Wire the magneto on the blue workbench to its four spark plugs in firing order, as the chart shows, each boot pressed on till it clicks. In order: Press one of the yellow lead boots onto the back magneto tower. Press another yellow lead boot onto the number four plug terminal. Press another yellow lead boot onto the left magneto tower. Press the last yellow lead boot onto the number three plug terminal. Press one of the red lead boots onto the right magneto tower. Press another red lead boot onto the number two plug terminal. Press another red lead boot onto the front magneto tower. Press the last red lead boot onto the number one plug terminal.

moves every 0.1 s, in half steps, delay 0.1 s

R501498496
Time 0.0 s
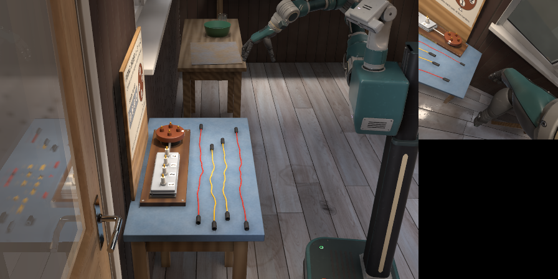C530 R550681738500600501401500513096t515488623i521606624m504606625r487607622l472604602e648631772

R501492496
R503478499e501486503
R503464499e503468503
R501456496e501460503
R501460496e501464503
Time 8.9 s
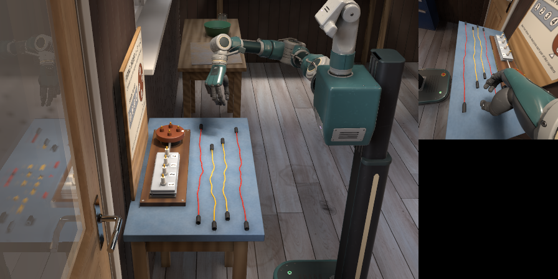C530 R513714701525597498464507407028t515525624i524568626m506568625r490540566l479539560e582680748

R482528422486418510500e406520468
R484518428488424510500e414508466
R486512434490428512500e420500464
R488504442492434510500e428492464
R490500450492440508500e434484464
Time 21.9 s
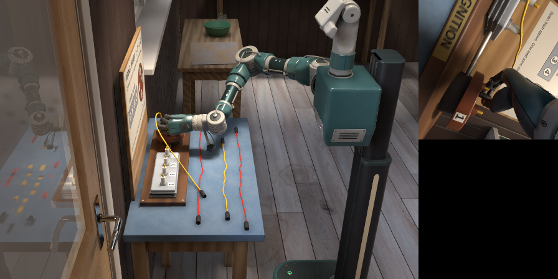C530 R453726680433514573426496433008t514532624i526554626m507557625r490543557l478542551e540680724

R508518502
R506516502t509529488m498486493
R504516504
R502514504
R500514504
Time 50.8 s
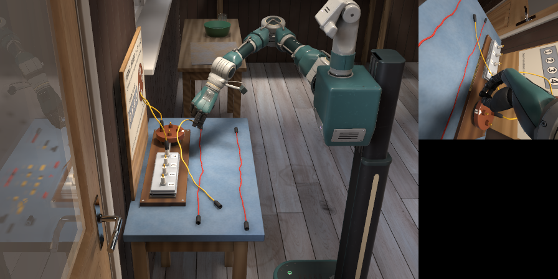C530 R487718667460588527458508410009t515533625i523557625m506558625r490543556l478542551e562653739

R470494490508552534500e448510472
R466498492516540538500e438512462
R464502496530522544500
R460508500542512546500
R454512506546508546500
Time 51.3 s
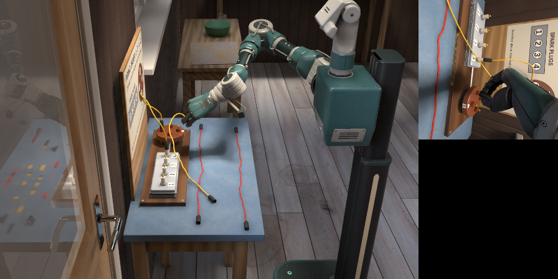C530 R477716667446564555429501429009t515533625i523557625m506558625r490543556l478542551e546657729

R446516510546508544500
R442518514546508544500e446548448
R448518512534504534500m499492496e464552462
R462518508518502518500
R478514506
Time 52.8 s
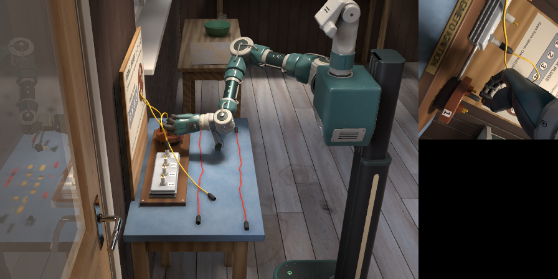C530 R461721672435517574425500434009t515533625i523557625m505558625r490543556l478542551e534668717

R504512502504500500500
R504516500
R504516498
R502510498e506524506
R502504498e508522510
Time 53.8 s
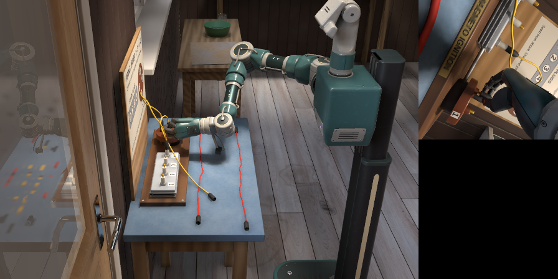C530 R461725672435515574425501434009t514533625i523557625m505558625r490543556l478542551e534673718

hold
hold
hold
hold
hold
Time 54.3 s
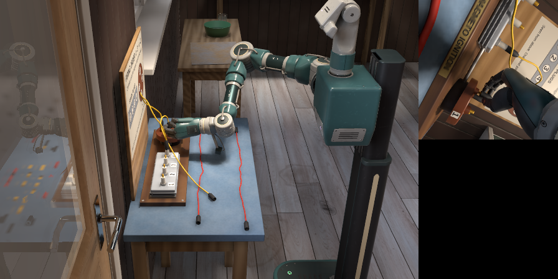C530 R461725672435515574425501434009t514533625i523557625m505558625r490543556l478542551e534673718

hold
hold
R504504500t504519494i499491497m500491496
R506508502t505528489i498486494m500487493
R506514502t505529488m500486493
R506518502i497485494
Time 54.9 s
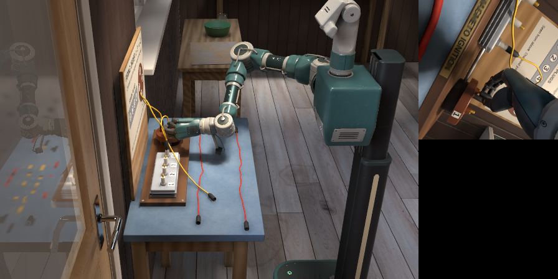C530 R461726672435515574425501434008t514534625i524557625m506558625r490543556l478542551e534674718

R506518502
R506518502
hold
R504512504
R502514504
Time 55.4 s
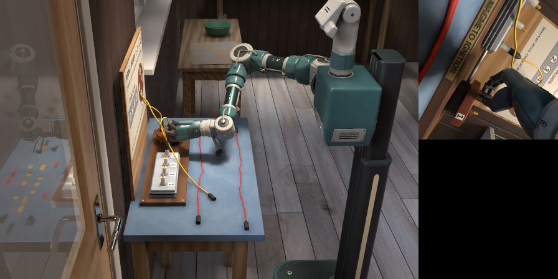C530 R461727672435515574425500434008t513534624i525557625m506558625r490543556l478542551e534675718

Rt507528489
R502516504
R504514502
R502508502t509529488
R502500500
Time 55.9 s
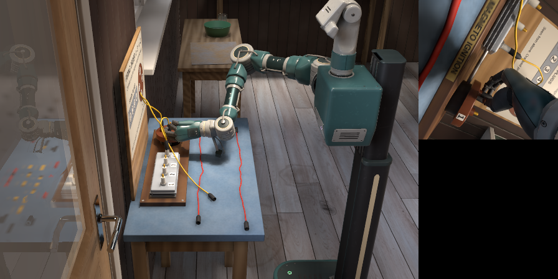C530 R461728672435514574425500434008t512534624i525556625m506558625r490543556l478542551e534675718

R502494500
R500492500
hold
Ri496485493
hold
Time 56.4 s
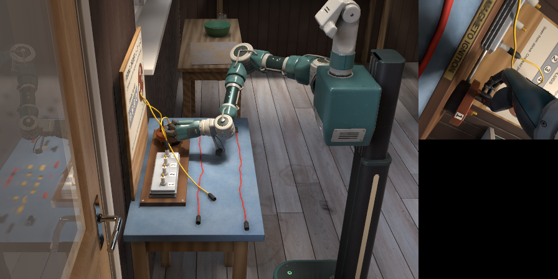C530 R461727672435516574425501434008t515534625i525556625m507557625r490543556l478542551e534674718

hold
Rt503515495i497492497m499493497
Rt499500500i500500501m500500501
Rt500499500i500501500m500501500
Rt500499500i501501500m500502500
Rt500499499i500502499m500502499
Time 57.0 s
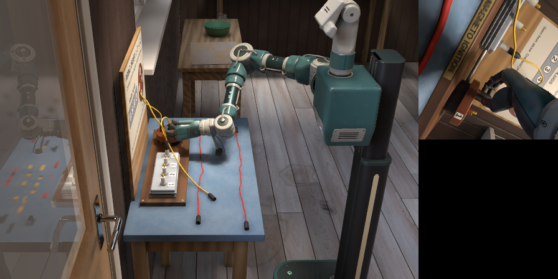C530 R461727672435515574425501434012t515531625i525558626m507559625r490543556l478542551e534674718

Rt500498500i500502500m500503500
Rt500493499i499510499m500508500r500500503l500499503
Ri499509500r500499504
Rt500496500r500497504l501498506
Rt500499500r500498505l501499503
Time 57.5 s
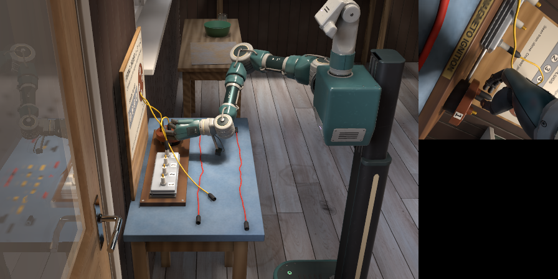C530 R461726672435515574425501434027t515525624i524567625m507567625r490542559l478541553e534674718

Rr500499505l500500503
Rr500500504l500500502
R508500494
R516502488r500500502l501500501
R528500480l501500501
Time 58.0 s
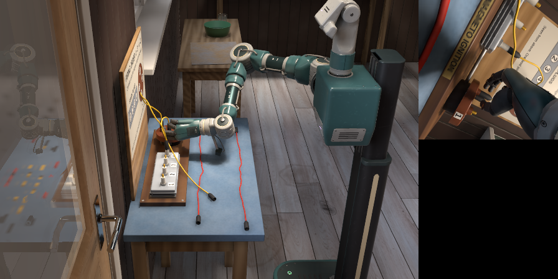C530 R462727672435515574425501434028t515525624i524568625m507568625r490540565l478540558e534675718

R542494470498500500500e492500490
R556482458488502490500e494494492
R564468448474502476500l500499501e500480500
R570462438460504466500
R578464426452508460500
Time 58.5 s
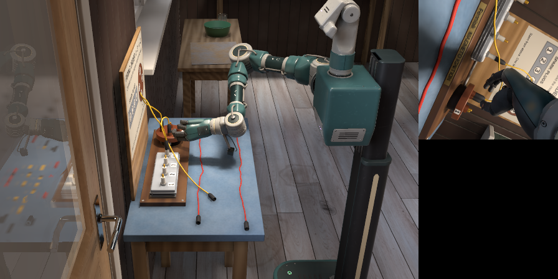C530 R475723661438533572424501435028t515525624i524568625m507568625r490540566l479539559e533672717

R576474416450508458500
R568486408448508458500e482498474
R556500400448508462500e478510466
R546514390450508466500e474530458
R538528384450508468500e474544452
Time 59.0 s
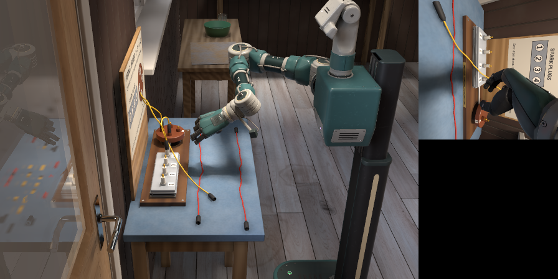C530 R493721636464580547420499440028t515525624i524568625m507568625r490540566l479539560e528674709

R534536384448508468500e480552450
R530536384448508468500
R530536384448508470500
R526536396454508472500
R518534420462506478500
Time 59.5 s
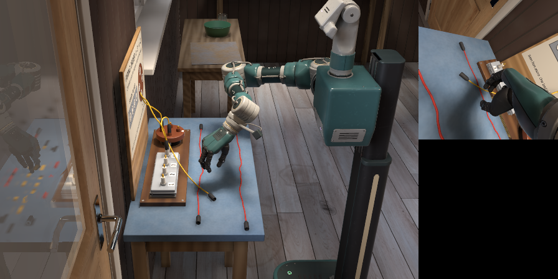C530 R503732604493600506415497448028t515525624i524568625m507568625r490540566l479539560e524690696

R506532450476504486500e506538488
R492532478
R488524494496500500500
hold
hold
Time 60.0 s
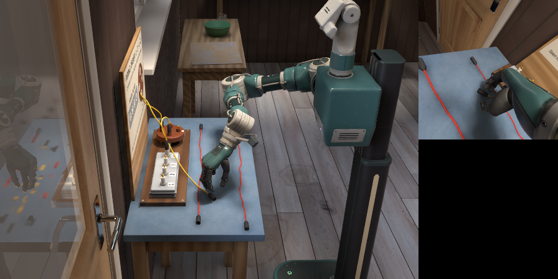C530 R503739594502600491413497450028t515525624i524568625m507568625r490540566l479539560e526696694

hold
R502500498
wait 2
R494514492
R486526488502502500500
R484530486502504500500
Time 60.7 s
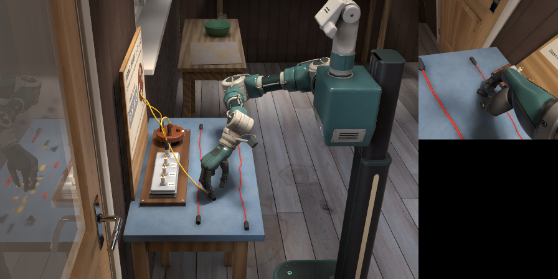C530 R501741594502600491413497451028t515525624i524568625m507568625r490540566l479539560e526698693

R486528488
R494524492
R498518498
R502510498
Rt500501500
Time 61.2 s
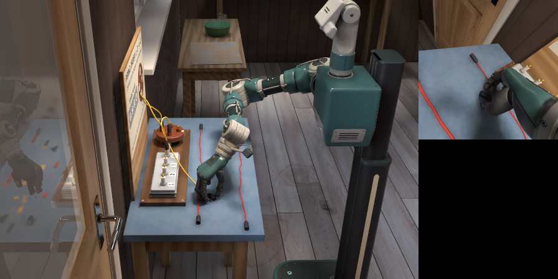C530 R499747592501600491412497452029t515525624i524568625m507568625r490540566l479539560e526701691

hold
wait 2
R500504500t500504500i500495500m500495500
R502502500
Ri500495500m500495500
Rt500505500i500495500m500495500
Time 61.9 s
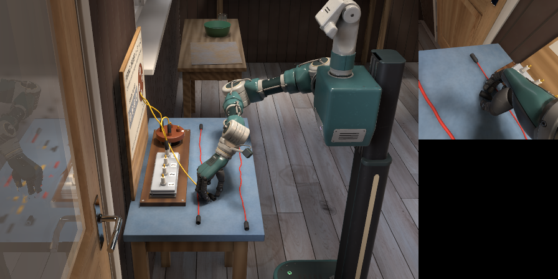C530 R499747592502600492412497452022t515527624i524564625m507563625r490540566l479539560e526701691

Ri500495500m500495500
Rt500505500i499495500m500495500
Rt500506500i499494500m500495500
Rt500506500i500494500m500495500
Rt500502500i500494500m499500500
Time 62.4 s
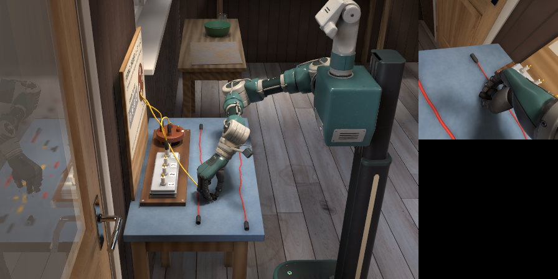C530 R499747592502600492412497452013t515529625i524557626m507557626r490540566l479539560e526701691

Rt500506498i500498499m499498499
Rt501512497i499497498m499496498r500501498l500501498
Rt502518495i498495497m500493497r500500497l501500497
Ri498493497m500492497r500500497l501501497
Rt501517495i498492497m500492496r500500497l501501497
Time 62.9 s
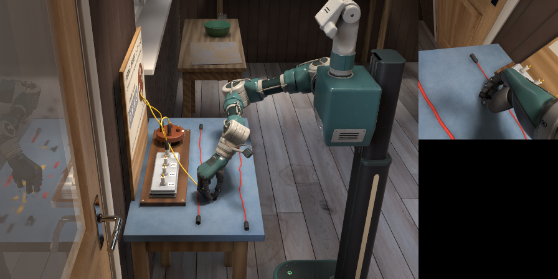C530 R499747592501600492412497452010t515531625i524556626m506557625r490540564l479539557e526701691

R502500498r500500497
R502482500r500500497l500500498
R500460500502500502500r500500497l500500498e490472500
R498438500514500508500e478452482
R496428500528500512500r500501497l500501498e470438460
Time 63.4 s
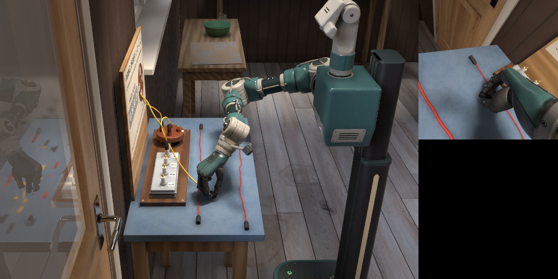C530 R498741592500600493412497452010t515531625i523556625m507557625r490540560l479540554e524695689

R494422498542500518500e464420438
R490422500552500524500
R488434506554498528500r500501499l500501499
R484448512552494530500
R482466520552492532500
